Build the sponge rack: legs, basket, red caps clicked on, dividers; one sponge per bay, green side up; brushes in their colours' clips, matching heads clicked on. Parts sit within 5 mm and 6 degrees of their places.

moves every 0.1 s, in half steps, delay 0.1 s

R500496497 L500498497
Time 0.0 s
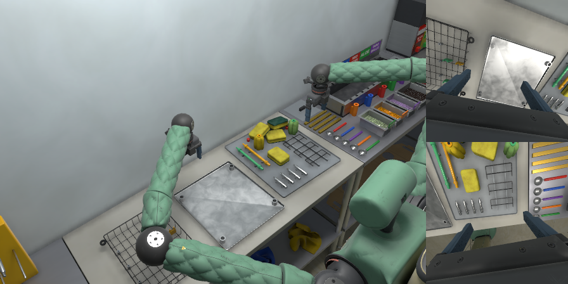C541 R603776600500600500574500567110e723706560 L457784536500600500574500567110e443749412

R500494497 L500496497
R500488497e484488507 L500488497e500498511
R500480497e486478508 L500480497e501488510
R502470496e486470508 L499472496e501478510
R502462496e484464509 L500464494e501472510
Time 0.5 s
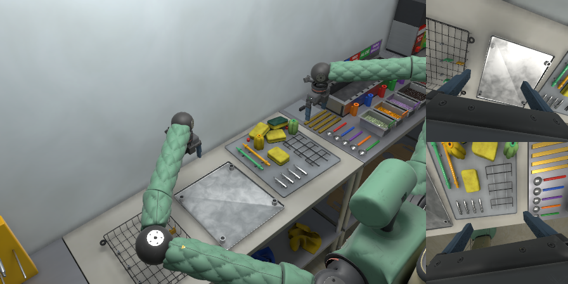C541 R603774600500600500574500567110e723704560 L457782536500600500574500567110e443747412

R500456497e483458508 L502456496e501466513
R500448497e484452507 L500448497e502462514
R500446497e484452507 L500446497e502460514
R499446496e484452507 L500448497e501460513
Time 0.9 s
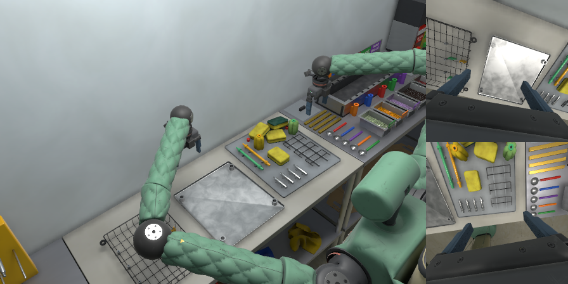C541 R603765600500600500574500567110e723696559 L457773536500600500574500567110e443739412

R499452496e483454508 L500454497e501462513
R502456496e483456508 L500458497e501464513
R502456496e484456507 L500458497e501464513
R500458497e483456508 L500458497e501466513
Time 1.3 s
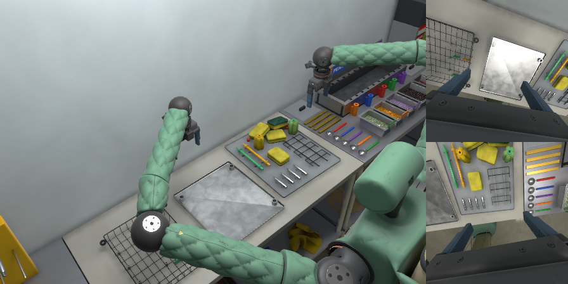C541 R603755600500600500574500567110e723687559 L457764536500600500574500567110e443729412

R500456497e483456508 L500456497e501466513
R500458497e484458509 L500458497e501466513
R502458496e484458509 L500460497e501466513
R502454496e483454508 L499456496e501464513
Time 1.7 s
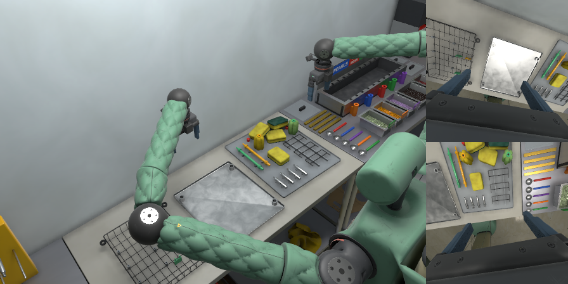C541 R603746600500600500574500567110e723678559 L457755536500600500574500567110e443720412

R499454496e483454508 L500456494e501464513
R499458496e481456509 L502458496e501464513
R500456497e483456508 L500454497e501464513
R502456496e483456508 L500456497e501466513
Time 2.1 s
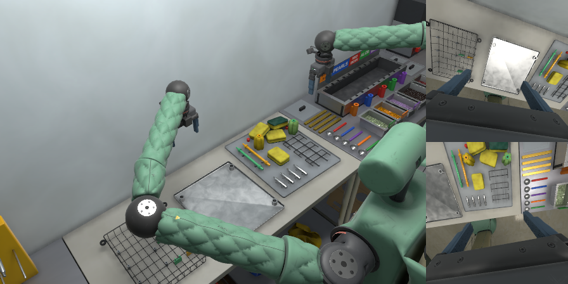C541 R603737600500600500574500567110e723669559 L458746536500600500574500567110e443711412

R502458496e484458509 L500460497e501466513
R500454497e483454508 L500456497e501464513
R500458497e481456509 L499458496e501466513
R499454496e481454509 L499456496e501464513
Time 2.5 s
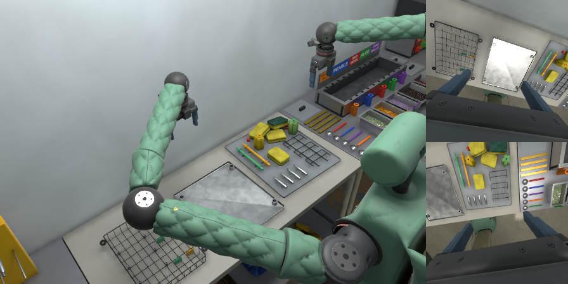C541 R603729600500600500574500567110e723660559 L458737536500600500574500567110e443703412

R500454494e483454508 L500454494e501464513
R502454496e483454508 L502456496e502464514
R502454496e481456509 L500456497e502464514
R500456497e481456509 L500456497e502464514
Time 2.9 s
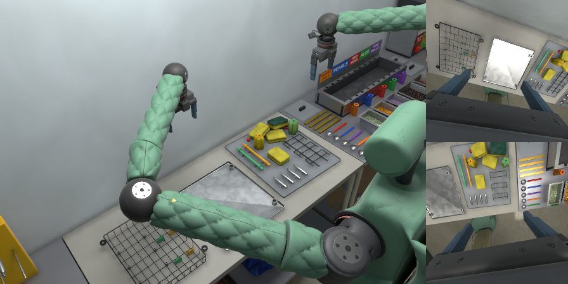C541 R603720600500600500574500567110e723651559 L457728536500600500574500567110e443694411

R500458497e481456509 L500458497e501466513
R500458497e481456509 L500458497e501466513
R500456494e481456509 L500458494e501466513
R500460494e481456509 L500460494e501466513
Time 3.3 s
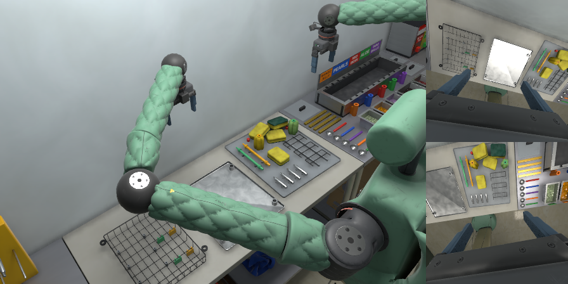C541 R603711601500600500574500567110e723643559 L457720536500600500574500567110e443685412

R502466496e481458512 L500468497e500468514
R500474497e481468512 L500476497e500478514
R500484497e480482511 L500486497e501492513
hold
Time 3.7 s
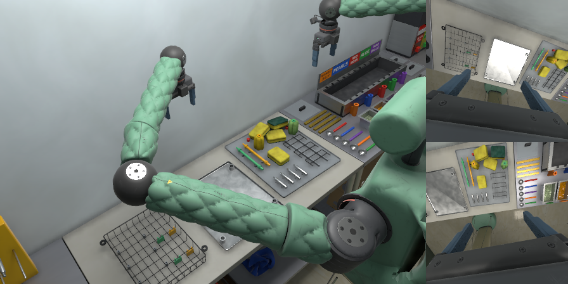C541 R603704600500600500574500567110e723635560 L458713536500600500574500567110e443677411

hold
hold
hold
hold
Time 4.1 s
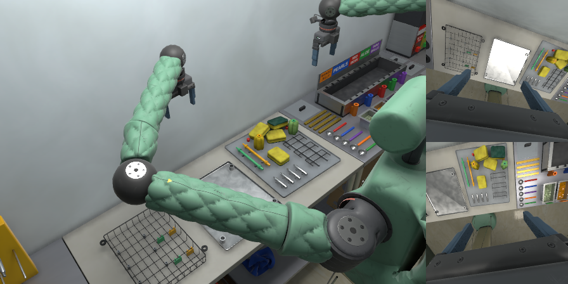C541 R603704601500600500574500567110e723634559 L457713536500600500574500567110e443677411

L500496494 B500503498
B502513491
B505526482
B507534476
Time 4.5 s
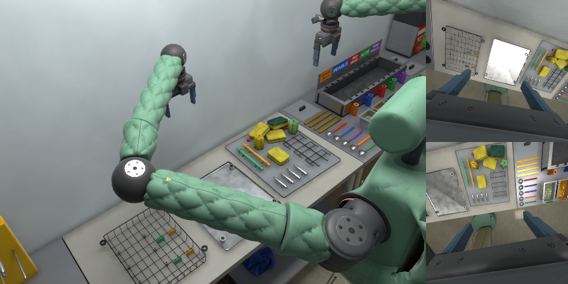C541 R604704599500600500575501566110e723634557 L458712538500600500575501566110e441677412

B506534477
B504525484
hold
R519502506
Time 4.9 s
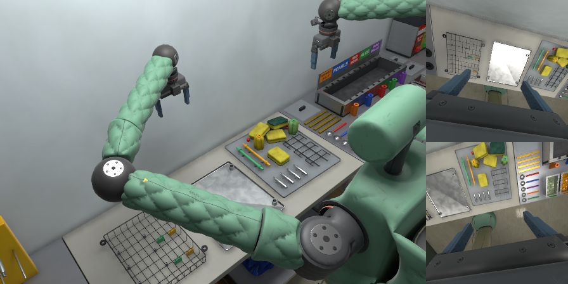C541 R601703592501600500579499562110e720634544 L451713539501600500579499562110e430677416

hold
hold
hold
hold
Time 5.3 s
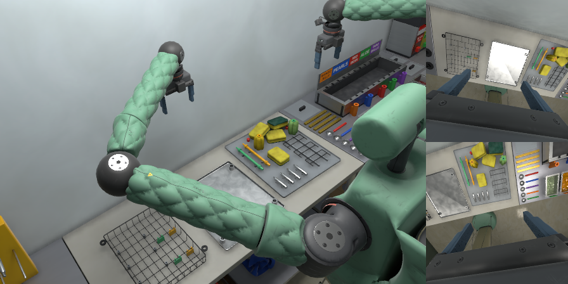C541 R605704595499600499579501561110e721635544 L455712542499600499579501561110e430676418

hold
hold
hold
hold
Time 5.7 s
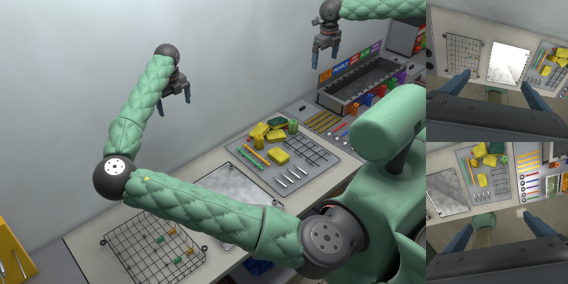C541 R602704593500600500579500562110e720634544 L452713540500600500579500562110e429677416

R506498500 L506496500 E498502
E489511
E480520
E480520
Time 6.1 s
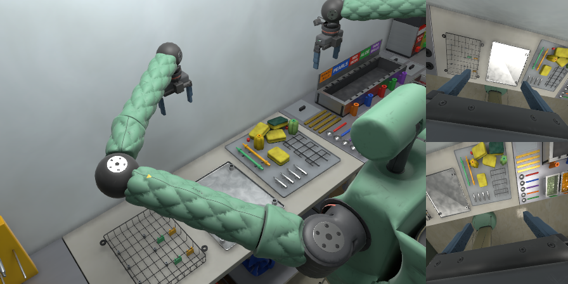C541 R604704594500600500579500561110e720634544 L454712541500600500579500561110e430677417

hold
hold
hold
L502496497
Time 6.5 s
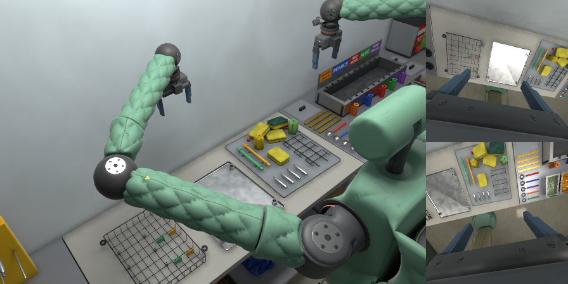C541 R603704593500600500579500562110e720634544 L453713540500600500579500562110e430677417

hold
hold
hold
R499496494
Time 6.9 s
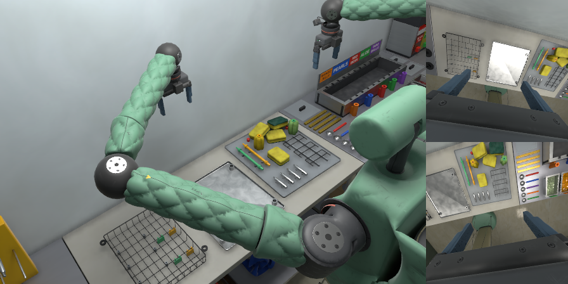C541 R603704594500600500579500562110e720634544 L453713540500600500579500561110e430677417

R504496495
R508498499
R516500502500502500500
R523500503500504500500
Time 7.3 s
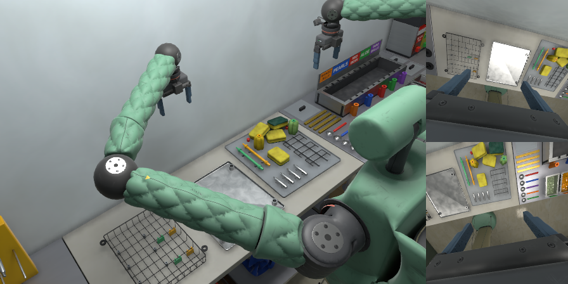C541 R604704594500600500579500561110e721635544 L453713540500600500579500562110e430677417

R528500504503504500500
R530502503503504500500e504504501
R535504504500506500500e508506499
R539506505500506500500e511512499
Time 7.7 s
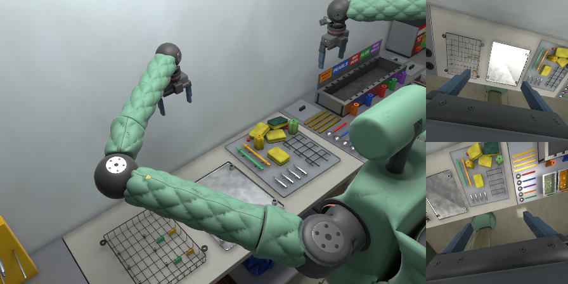C541 R610705596500600501581500559110e726638542 L453713540500600500579500562110e430677417

R542510508502506501500e517518498
R547512508502506501500e518520499
R551514507500506500500
R552518505500508500500
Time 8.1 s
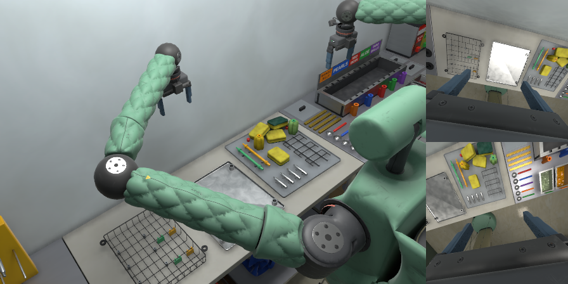C541 R620708598499600501584500555110e733642540 L453713540500600500579500562110e430677417

R552522505500508500500
R550526504500506500500e524532498
R549530503499506502500e524534498
R546532500499506502500
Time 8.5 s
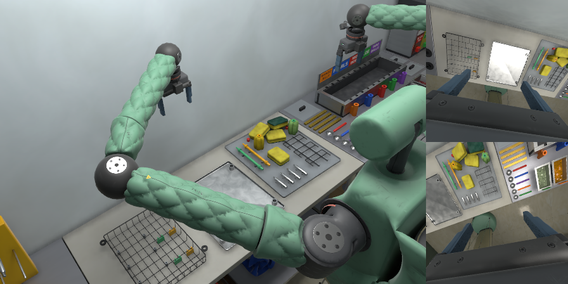C541 R631714600498600500586501551110e742652537 L453713540500600500579500562110e430677417

R544536499499506502500
R541540496499504502500
R536542495497504500500e519552508
R531546493497504500500e519560512
